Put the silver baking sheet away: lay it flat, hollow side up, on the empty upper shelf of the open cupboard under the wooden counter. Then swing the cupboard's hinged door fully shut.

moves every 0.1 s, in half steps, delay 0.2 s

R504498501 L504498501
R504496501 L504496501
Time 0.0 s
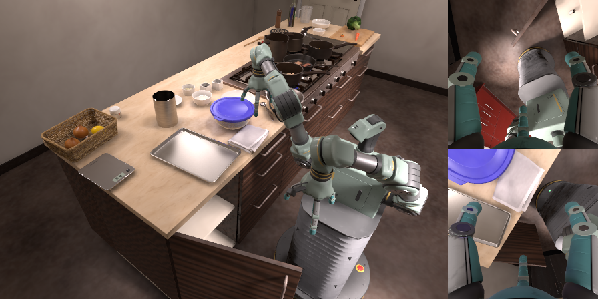C540 R536680549500600500580500440142t500418647i571541647m429541647e557641486 L567683399500600500420500560142t500582647i571459647m429459647e631653406

R504490501e497494497 L504490501e496496501
R502480500e497484497 L504482501e496486499
R502470500e497474497 L504472501e499474498
R502460500e497464497 L504462501e496464499
R504450501e497454497 L504452501e496456499
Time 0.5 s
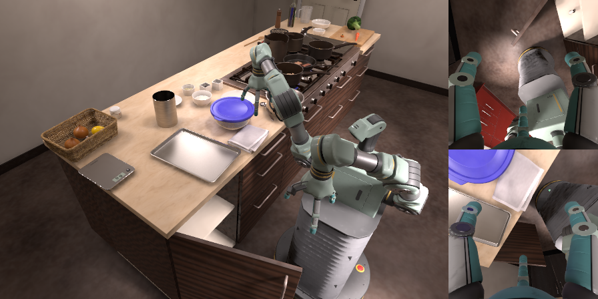C540 R536678549500600500580500440142t500418647i571541647m429541647e557640486 L567682399500600500420500560142t500582647i571459647m429459647e631653406

R504440501e499446498 L504442501e495448503
R504432501e502442500 L504432501e492444508
R504428499e504440501 L504428501e489444514
R504432499e502442500 L504432501e491444510
R504434499e500442500 L504434501e492446506
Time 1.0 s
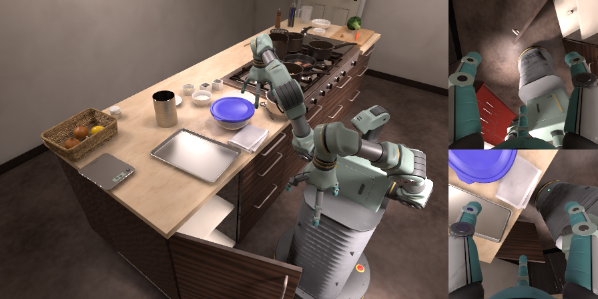C540 R536666550500600500580500440142t500418647i571541647m429541647e558628487 L567670399500600500420500560142t500582647i571459647m429459647e630641407

R504438501e499444498 L504438499e496444501
R502438500e497444497 L504440499e496444501
R502440500e497444497 L504442501e496444501
R504442501e497444497 L504442501e497446497
R504440501e497444497 L504442501e496444499
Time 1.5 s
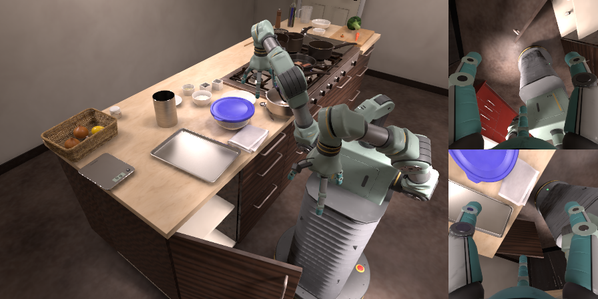C540 R536654549500600500580500440142t500418647i571541647m429541647e558616487 L567658399500600500420500560142t500582647i571459647m429459647e630630408

R504438501e497444497 L504440501e496444499
R504440501e497444497 L506440501e498444500
R504438501e497444497 L506438501e496444501
R504440501e497444497 L506440501e496446499
R504438501e499444498 L504440501e495446503
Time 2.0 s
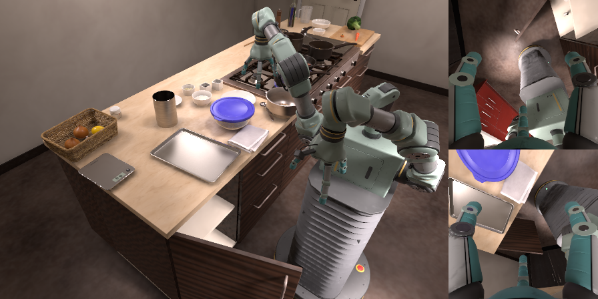C540 R536643549500600500580500440142t500418647i571541647m429541647e558605487 L567646399500600500420500560142t500582647i571459647m429459647e630618408

R504440501e497444497 L504442501e496446501
R504438501e499444498 L504440501e493446503
R504440501e497444497 L504440501e496446499
R504438499e497444497 L504440501e496444501
R504438499e497444497 L504440501e496444501
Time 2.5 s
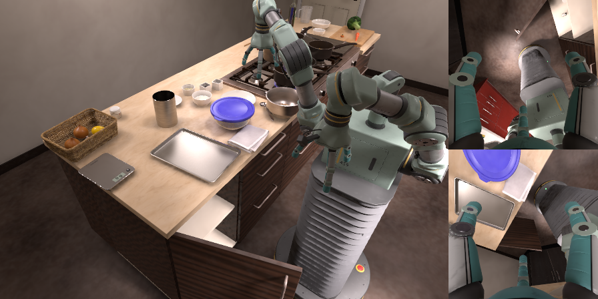C540 R536631550500600500580500440142t500418647i571541647m429541647e558593487 L567635399500600500420500560142t500582647i571459647m429459647e630607408

R504440499e495444495 L506442501e497444497
R504442501e495444497 L506442501e497444497
R504438501e497442497 L506440501e496444499
R504438501e497442497 L504440499e496444499
R504438501e497442497 L504438501e496442501
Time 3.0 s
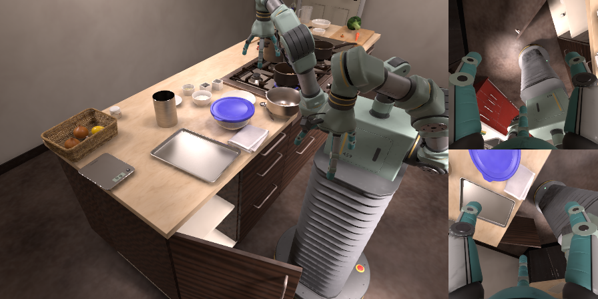C540 R536620549500600500580500440142t500418647i571541647m429541647e558582487 L567623399500600500420500560142t500582647i571459647m429459647e630595408

R504436501e497442497 L504438501e496442501
R504436501e497442497 L506438501e496442501
R504438501e497442497 L506438501e496444499
R504440501e497444497 L506440501e496444499
R504444501e495444495 L506444501e497446497
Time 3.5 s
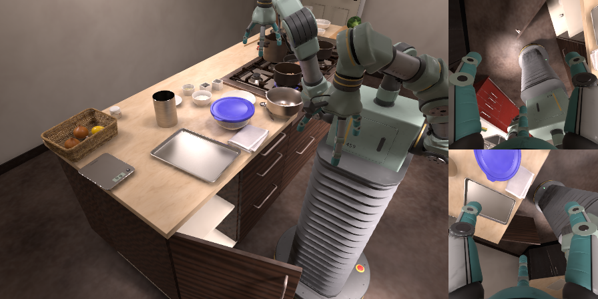C540 R536608549500600500580500440142t500418647i571541647m429541647e558570487 L567611399500600500420500560142t500582647i571459647m429459647e630583408

R504448501e491448494 L504450499e500446492
R504458499e490454491 L504458499e501452488
R504468499e491466494 L504468499e500466490
R504478499e493480494 L506480501e497480493
Le496494499
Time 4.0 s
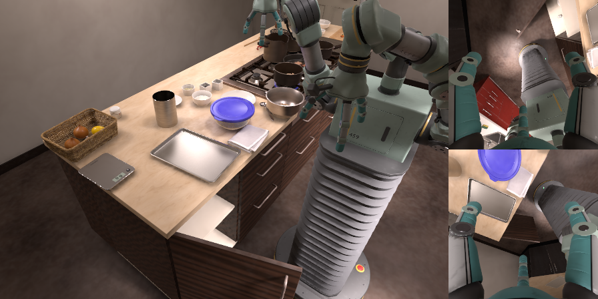C540 R536599549500600500580500440142t500418647i571541647m429541647e557560486 L567602399500600500420500560142t500582647i571459647m429459647e631572406

hold
hold
R492494500511498496500t500503500i497499500m503499500
R477490495526496494500t500512500i490494500m510494500
R448490486549494485500i490494500m510494500
R420490473569492477500t500510499i491495499m509495499
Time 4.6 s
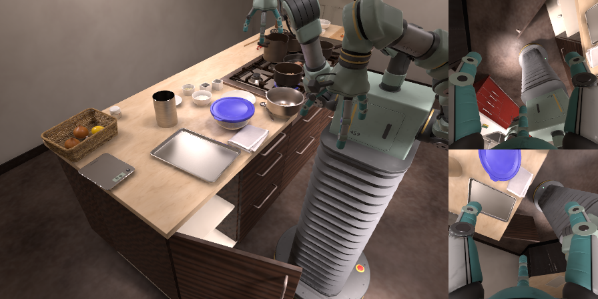C540 R536597550501600502580501440142t500420647i569540647m431540647e555560484 L567601399500600500420500560142t500582647i571459647m429459647e631571406

R394492461587488469500t500507499i491495499m509495499
R377492455599484464500t500506500i490494500m510494500
R372492449604480461500t500505500i490494500m510494500
R375492448604478459500t500506500i489494500m511494500
R380494443605474457500t500507500i490494500m510494500
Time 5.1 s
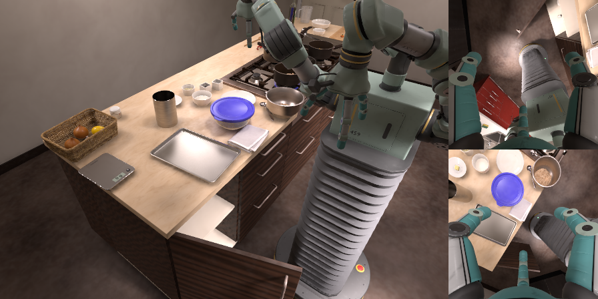C540 R518596544515584552585516450109t500435646i553531647m447531647e536587460 L567601399500600500420500560142t500582647i571459647m429459647e631571406

R383494438603474456500t500508500i490494500m510494500
R385496432603472454500t500509500i490494500m510494500
R386496426602472452500t500509500i490494500m510494500
R387498420600472450500t500509500i490494500m510494500
R388500418599474447500t500510500i496498500m504497500
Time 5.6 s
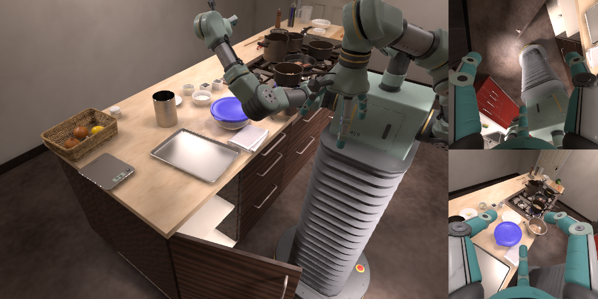C540 R494593533518524595596515478079t500447646i538522647m462522647e527629447 L567601399500600500420500560142t500582647i571459647m429459647e632571406

R391502415599476447500t500512500i496498500m504497500
R393502415599478447500t500512500i497498500m503498500
R395504412599480447500t500502500i496498499m504498499
R396504408599482447500t500508498i485491496m515492496
R399508406599486445500t500502500i498499500m502499500
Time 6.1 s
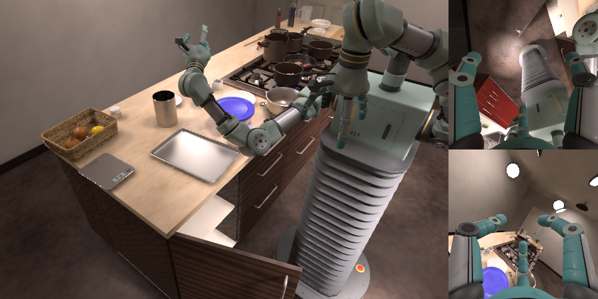C540 R471591516497455589599488497055t500463647i530518647m470517647e526665452 L567601399500600500420500560142t500582647i571459647m429459647e632571406

R399510404599488445500t500510498i491495497m509495497
R402514403599492447500t500501501i506504502m494504502
R404516401599492447500
R406522402601496448500
R410526403603498448500
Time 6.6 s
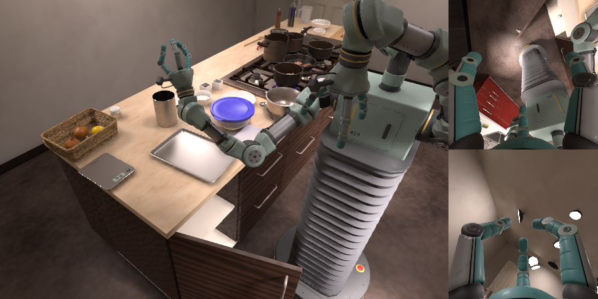C540 R450592496467415542590459487042t500469646i524514645m476514645e524687472 L567601399500600500420500560142t500582647i571459647m429459647e632571406

R416532404604500450500
R421536406604502450500
R431546410606504451500
R438554414608506451500
R451566421610506452500e461396676
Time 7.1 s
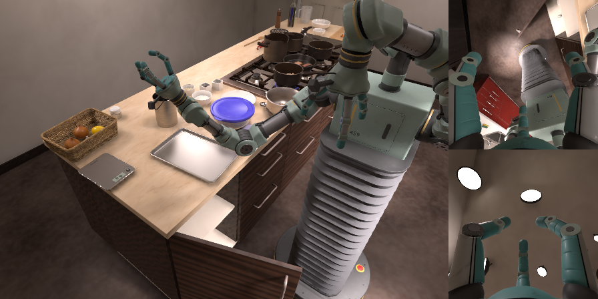C540 R431599474439423482575451455050t500467647i528517647m472517647e518690503 L567601399500600500420500560142t500582647i571459647m429459647e632571406

R463578432610508452500e464366662
R480592446612508452500e474352644
R496604466611508454500e480340621
R514618493609504456500e493354601
R530628519606500459500
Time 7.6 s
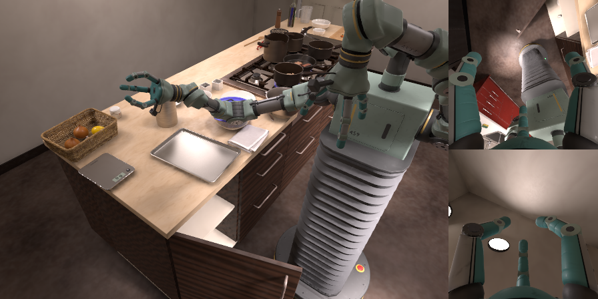C540 R422616458421474445560477424050t500467647i528517647m472517647e511667533 L567601399500600500420500560142t500582647i571459647m429459647e632571406

R547636544600494460500
R562636562593488462500
R575636575585484462500
R583632585576482464500
R589628593570482465500
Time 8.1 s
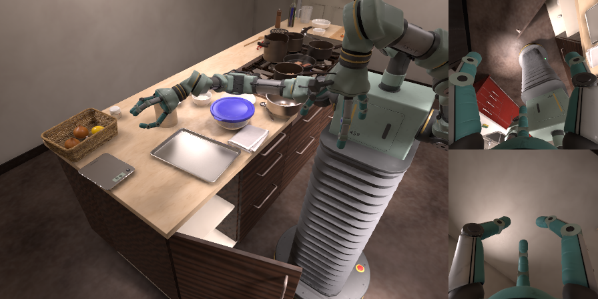C540 R428644463422534447560517422050t500467647i528517647m472517647e514645550 L567601399500600500420500560142t500582647i571459647m429459647e632571406

R594624600564482466500
R597620605558480464500
R600618608553480465500
R602616610549480466500
R603614613547480468500
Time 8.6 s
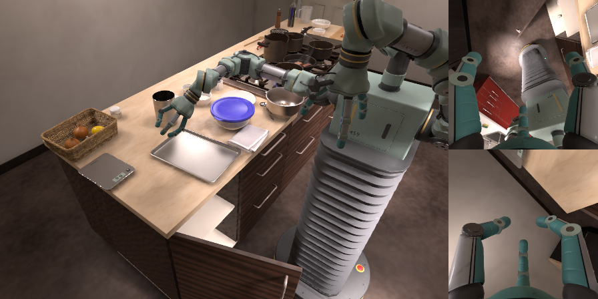C540 R445670482440570463575534443050t500467647i528517647m472517647e523627563 L567601399500600500420500560142t500582647i571459647m429459647e632571406

R605610613543480467500e536446523 L504500501
R609608614541480466500e531458518
R611606614538480468500
R612606617536478467500
R614604617534478469500
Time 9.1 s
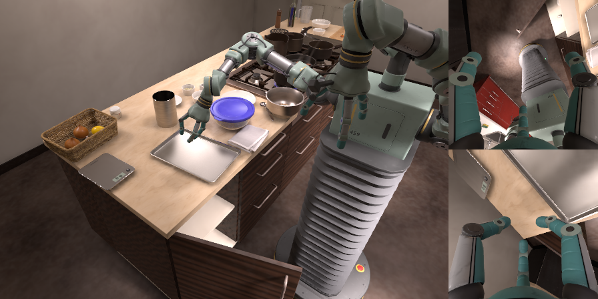C540 R463692503459589479587532463050t500467647i528517647m472517647e529616567 L567601399500600500420500560142t500582647i571459647m429459647e631571406

R617600616532476468500
R616594611532478470500
R611586604529478474500
R600574591526482477500e500504502
R587562578521484482500
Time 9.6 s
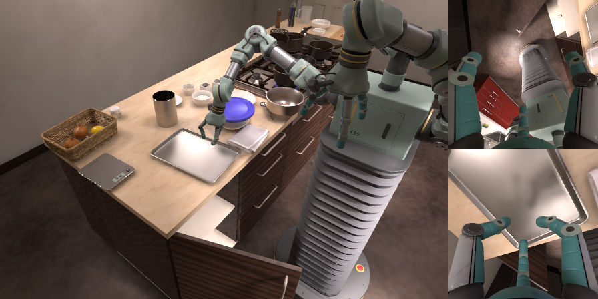C540 R487715529482598498597518485050t500467647i528517647m472517647e534610569 L567601399500600500420500560142t500582647i571459647m429459647e631571406

R569546557516488485500
R552532541511490490500
R533516524
hold
R509500504
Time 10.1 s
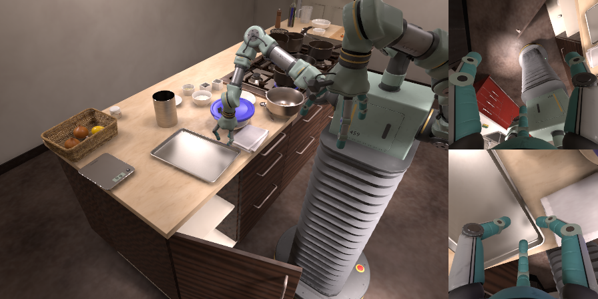C540 R501726543492599509600509496050t500467647i528517647m472517647e534611570 L567601399500600500420500560142t500582647i571459647m429459647e631571406

hold
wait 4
R504494499
hold
hold
R504496501
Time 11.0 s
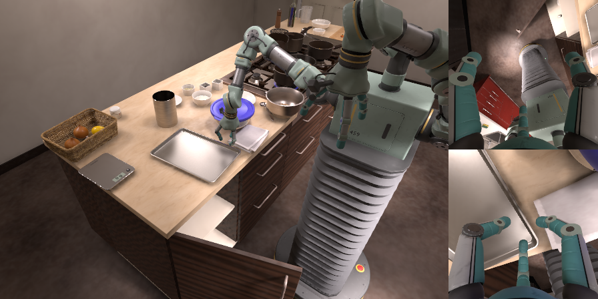C540 R503727544492599510600508497050t500467647i528517647m472517647e534610570 L567601399500600500420500560142t500582647i571459647m429459647e631571406

hold
hold
R506514499502500500500t500505500i496497500m504497500
R509530498
R509546496t500505500i496497500m504497500
R507548497t500505500i495497500m505497500
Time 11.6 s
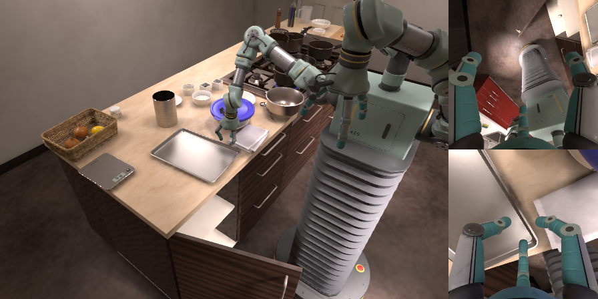C540 R503728543492599510600508497044t500471647i526515647m474515647e533612569 L567601399500600500420500560142t500582647i571459647m429459647e631571406

R505548497t500505500
R504542499t500505500i495498500m505498500
R504528501500500500500t500505500i495497500m505498500
R504514501t500505500i495497500m505497500
Rt500505500i495497500m504497500
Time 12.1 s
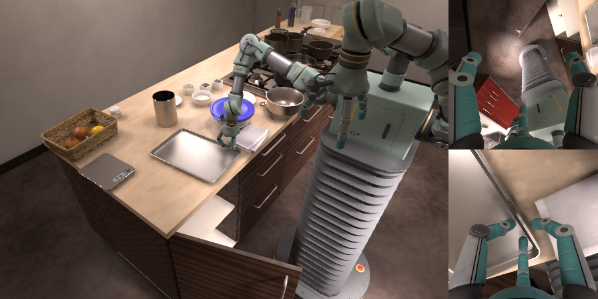C540 R503737543492599511600508497030t500478646i520512647m480512647e529619568 L567601399500600500420500560142t500582647i571459647m429459647e631571406

Rt500505500i495497500m504497500
Rt500505500i495497500m504498500
Rt500505500i495497500m504498500
Rt500505500i499499499m503498500
Rt500505500i499500499m504498500
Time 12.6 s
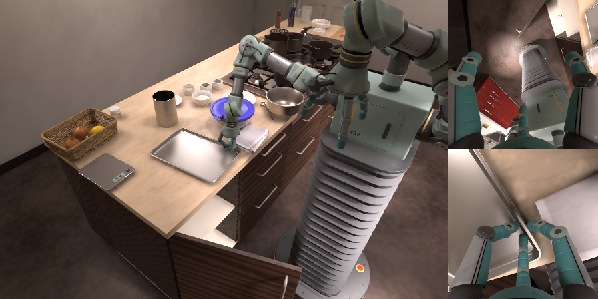C540 R504738543493599510600508497016t500485647i514508647m486508646e529619568 L567601399500600500420500560142t500582647i571459647m429459647e631571406

Rt500505500m504498500
Rt500505500m504498500
Rt500506499m504498500
Rt500506499m505498500
Rt500507499i498499499m505498500
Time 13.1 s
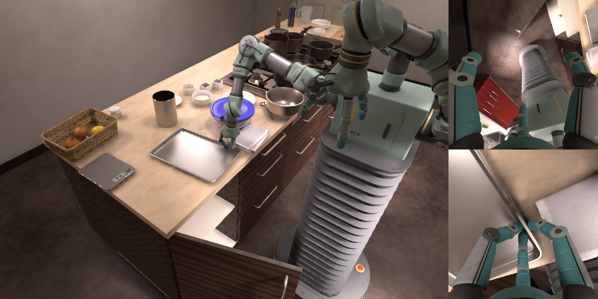C540 R503738543492599510600508497010t500491647i516509647m490505647e529619568 L567601399500600500420500560142t500582647i571459647m429459647e631571406

R502498499m505498500
R494498482500504500500t500507499i498499499m506497499
R480500462500510500500m506497499
R464500434500518500500m506496499
R452500409500524500500m506495498
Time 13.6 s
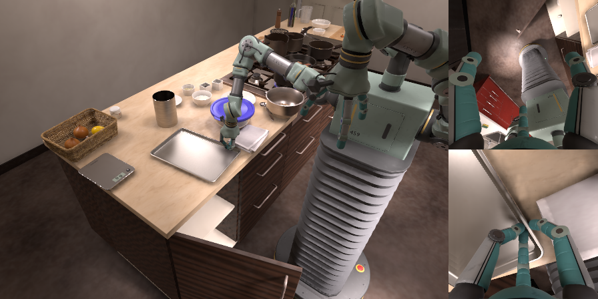C540 R503738541493599511600508496007t500495648i519511648m494505648e528620568 L567601399500600500420500560142t500582647i571459647m429459647e631571406

R447500393500528500500t500512493i485492493m512491492
R449502383500532500500t500521487i474485485m521485482
R457500379500534500500t500527481i466481477m529481473
R466500375500536500500
R478500374500536502500
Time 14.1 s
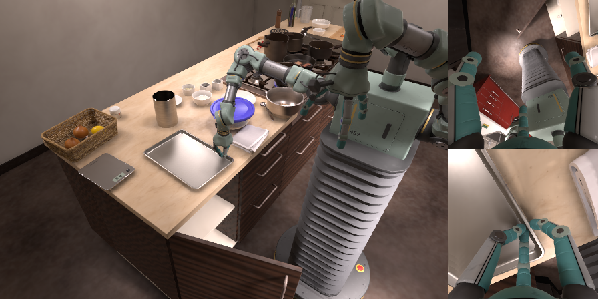C540 R493738522495599513597508477004t500497648i518509648m494504647e522633562 L567601399500600500420500560142t500582647i571459647m429459647e631572406

R489500372500536502500i469483478m530482474
R500500370498536500500
R510500369498536500500e465588420
R518500369498536500500
R524500370500534500500
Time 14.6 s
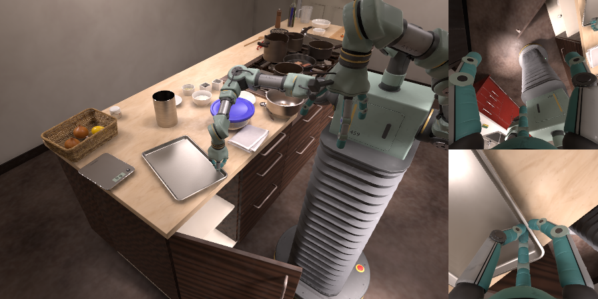C540 R491738499498599513589508454004t500497647i517508647m494504647e515652551 L567601399500600500420500560142t500582647i571459647m429459647e631571406

R528500371500532498500
R532500372500532498500
R534500372500530498500
R536500373500530500500
R536500373500528500500
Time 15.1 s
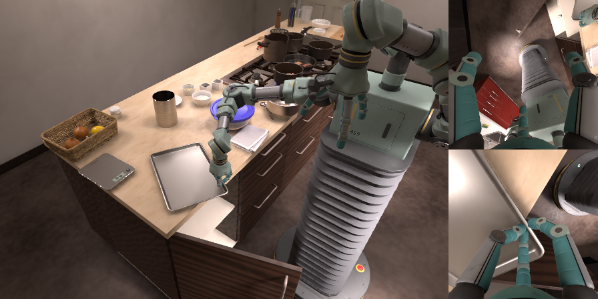C540 R496738475500599513576508436004t500497648i518507647m494504647e510664534 L567601399500600500420500560142t500582647i571459647m429459647e631571405

R536500375498526500500
R536500375499524498500
R534500381499524498500
R529500396500520498500
R524500417500516498500
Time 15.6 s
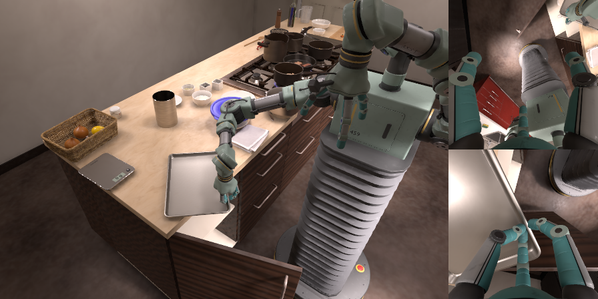C540 R502738451503599513563508423004t500497648i517508647m493502648e509670513 L567601399500600500420500560142t500582647i571459647m429459647e631571406

R517498446i470483478
hold
hold
hold
hold
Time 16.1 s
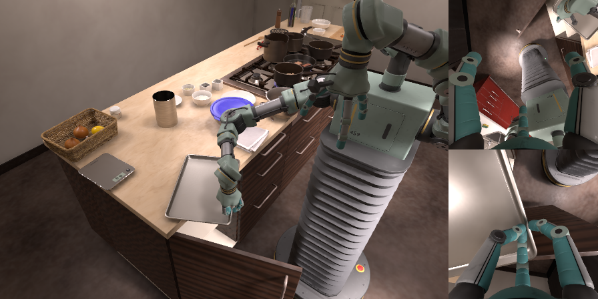C540 R505738440504599513557509419004t500497648i516509647m492502648e509672503 L567601399500600500420500560142t500582647i571459647m429459647e631571406

hold
R486498509500504500500
R465498518500508500500
R438498529500514500500i471481478
R417498532500520498500
R408500515500526498500
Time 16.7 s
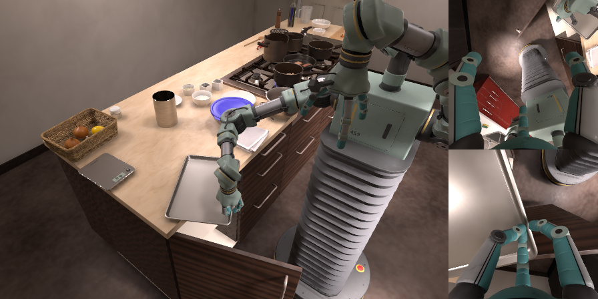C540 R502738441504599512555508417004t500497647i516510647m492503648e509671504 L567601399500600500420500560142t500582647i571459647m429459647e631571406

R407500493500532500500
R419500458500532500500
R436500430500532500500
R453500411500528500500
R467500404500524500500
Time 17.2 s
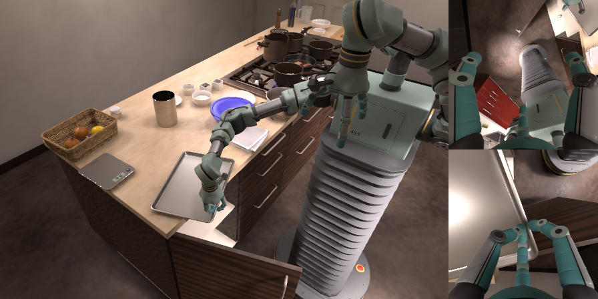C540 R485738440507599511539508408004t500497647i516509647m492502648e509670496 L567601400500600500420500560142t500582647i571459647m429459647e631571406

R477500413500520500500
R486500427500514500500
R493500453
R500500475498504500500
hold
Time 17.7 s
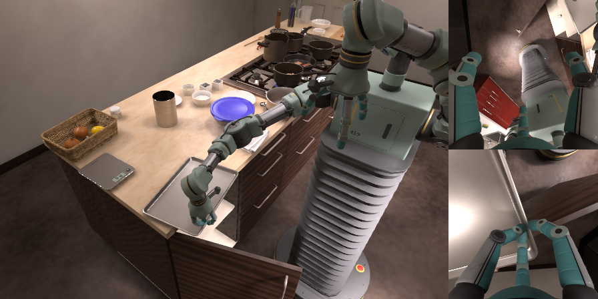C540 R479738424509599511525509404004t500497647i516509647m492502648e515669474 L567601399500600500420500560142t500582647i571459647m429459647e631571406

R505498497
hold
hold
Rt500514492i484490491m518491489
Rt500501500i499500500m501500500
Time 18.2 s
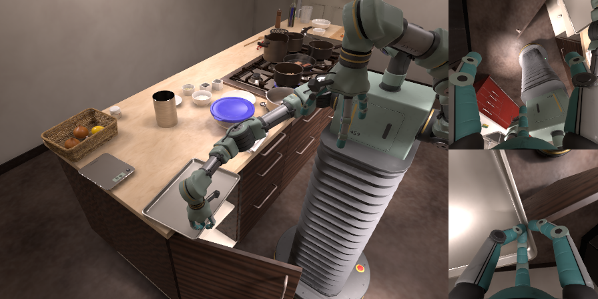C540 R478738422508599511524508403004t500497647i516509647m492502648e515668472 L567601399500600500420500560142t500582647i571459647m429459647e631571406

Rt500499500i501501500m499501500
Rt500498499i502501500m498502500
Rt500498498i503502499m497502499
Rt500490498i506504499m493505499
Rt500486499i512507499m485511499
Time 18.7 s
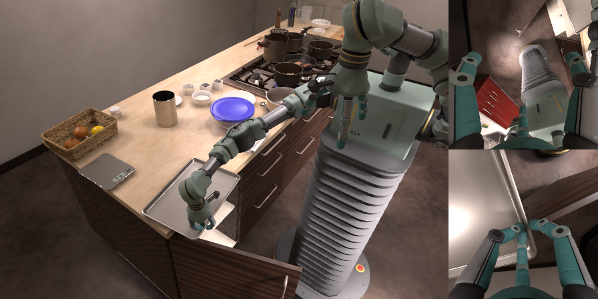C540 R478738421509599510524508403009t500493648i518510647m491502647e515668472 L567601399500600500420500560142t500582647i571459647m429459647e631571406

Rt500478500i518510500m476518499
Rt500478500i522512500m468523498
Rt500478500m467522497
Ri508505499m472518497
Ri501501500m481512498
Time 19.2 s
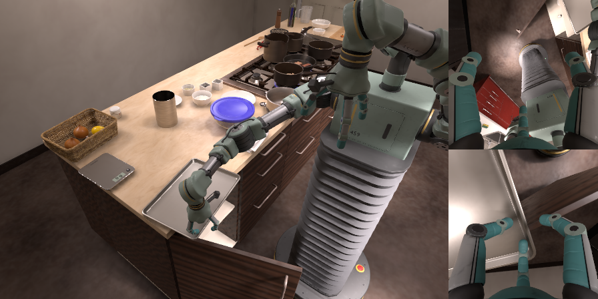C540 R479738421509599510524508403066t500465647i540523647m464521643e515668472 L567601399500600500420500560142t500582647i571459647m429459647e632571406

Ri496498500m489507500
Ri495497500m494504502
Rm498502503
Rm501500504
Rm503498504
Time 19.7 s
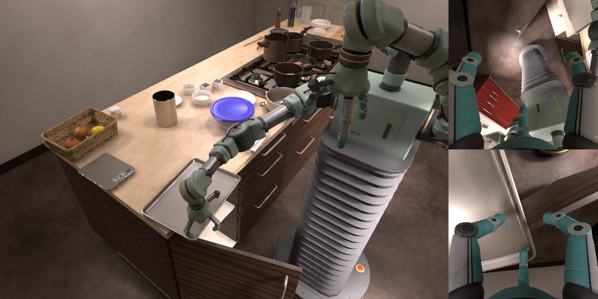C540 R479738422509599510524507403081t500457647i538522647m451530643e515668472 L567601399500600500420500560142t500582647i571459647m429459647e631571406

Rm505496503
Rm507495502
Rm509494501
Rm509494501
Rm508495500
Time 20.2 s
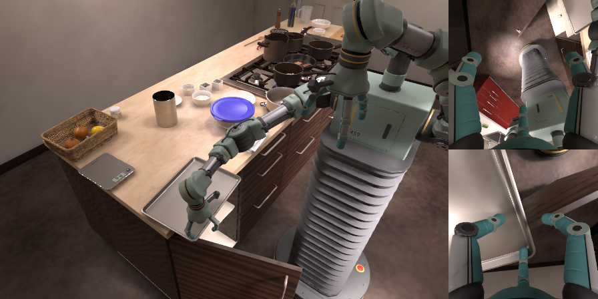C540 R479738421508599510524507403075t500457647i538522647m456526647e515668472 L567601399500600500420500560142t500582647i571459647m429459647e631571406

Rm507496500
Rm506497500
Rm504497500
hold
Rm501499500
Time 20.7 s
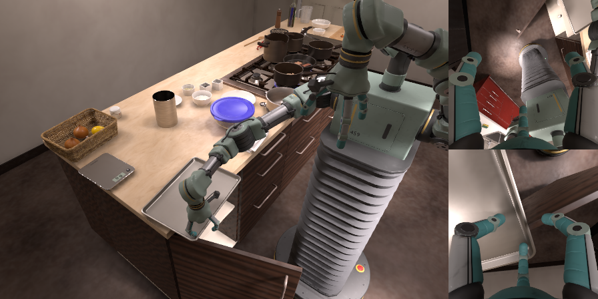C540 R478738421509599510524507403068t500457647i538522647m465520647e515668472 L567601399500600500420500560142t500582647i571459647m429459647e631571406

hold
R505486505m499500500
R505464505
R511442507508492502500m498501500
R522430513520476503500
R537434517534456504500m498501500
R548452524549440503500
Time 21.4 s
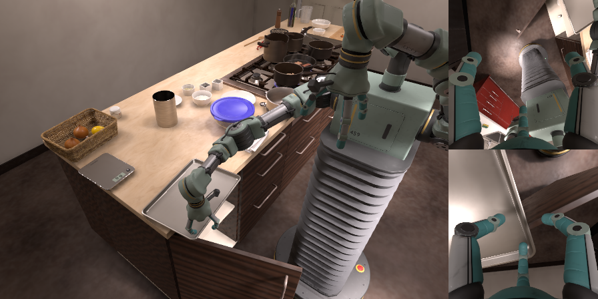C540 R479735422509599511524508403069t500457647i538522647m465520647e514667474 L567601399500600500420500560142t500582647i571459647m429459647e631571406

R557472528556430505500
R559482530561426504500
R558488532561424504500e515490462
R558490532561424504500e511472462
R560490535560422506500e507458461
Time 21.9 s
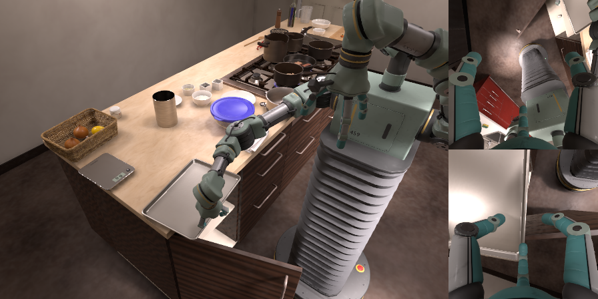C540 R487726428493590544560539430070t500457647i538522647m463521647e516664468 L567601399500600500420500560142t500582647i571459647m429459647e632571406

R561490537562424506500e512450456
R561494539561424504500e516454450
R556498540561424502500e519468455
R541510543552426498500e512490474
R522530546541426491500e498514510
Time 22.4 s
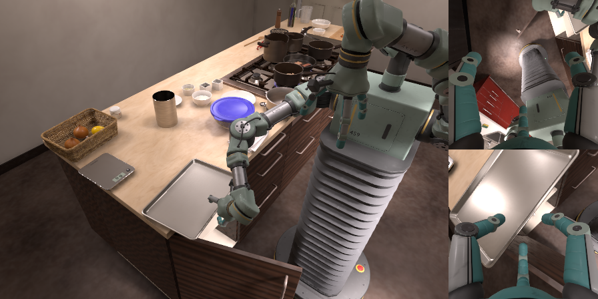C540 R497724434459566563580559490070t500457647i538522647m463521647e517654460 L567601399500600500420500560142t500582647i571459647m429459647e631571406

R502546546530430485500e486542544
R489562549524432477500e476564575
R484560543518440475500e477564579
R485552538513448478500e480552575
R490536524509462486500
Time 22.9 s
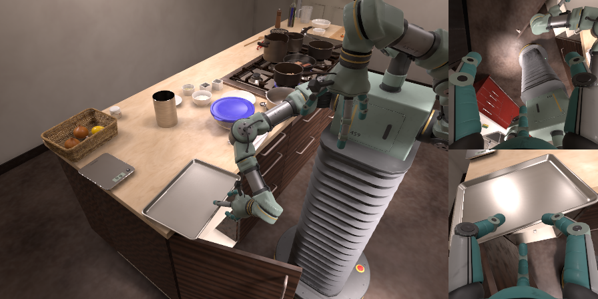C540 R499732443434555552575549543070t500457647i538522647m463521647e515661468 L567601399500600500420500560142t500582647i571459647m429459647e631571406

R497520514504476491500
hold
hold
hold
hold
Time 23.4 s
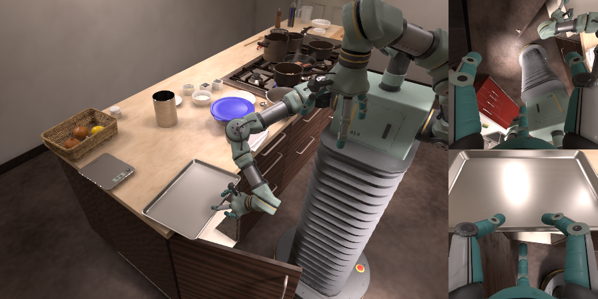C540 R496738446429558540568540561070t500457647i538522647m463521647e512665476 L567601399500600500420500560142t500582647i571459647m429459647e631571406

hold
hold
hold
hold
R504496501
